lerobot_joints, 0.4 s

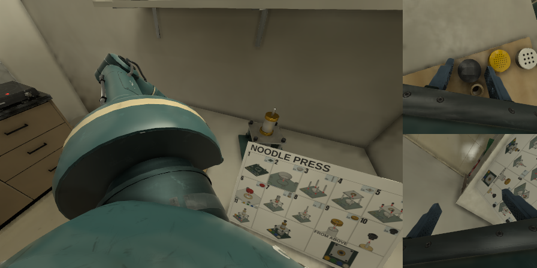R joints 132 27 -115 104 -55 79 -115, 407 -91 360, 0 0 -100, 0 100 0, 110. L joints 57 100 -106 99 -48 45 -112, 232 457 37, 9 -49 -87, -98 -21 1, 56. Torso joints 475. Base. Head 66 42. Camera 63 77 590, 30 69 -66, 92 -40 0
{"right_j1.pos": 131.8, "right_j2.pos": 26.9, "right_j3.pos": -115.2, "right_j4.pos": 104.1, "right_j5.pos": -54.9, "right_j6.pos": 79.1, "right_j7.pos": -114.6, "right_grip.pos": 100, "left_j1.pos": 56.6, "left_j2.pos": 100.2, "left_j3.pos": -106.1, "left_j4.pos": 99.4, "left_j5.pos": -47.7, "left_j6.pos": 44.5, "left_j7.pos": -111.9, "left_grip.pos": 51, "t1.pos": 474.7, "forward.pos": 0.0, "left.pos": 0.0, "turn_left.pos": 0.0, "pan.pos": 66.4, "tilt.pos": 41.6}

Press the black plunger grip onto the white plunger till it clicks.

{"right_j1.pos": 131.8, "right_j2.pos": 26.9, "right_j3.pos": -115.2, "right_j4.pos": 104.0, "right_j5.pos": -54.9, "right_j6.pos": 79.1, "right_j7.pos": -114.6, "right_grip.pos": 100, "left_j1.pos": 56.6, "left_j2.pos": 100.2, "left_j3.pos": -106.0, "left_j4.pos": 99.5, "left_j5.pos": -47.9, "left_j6.pos": 44.3, "left_j7.pos": -111.8, "left_grip.pos": 15, "t1.pos": 474.7, "forward.pos": 0.1, "left.pos": 0.0, "turn_left.pos": 0.0, "pan.pos": 66.4, "tilt.pos": 41.6}
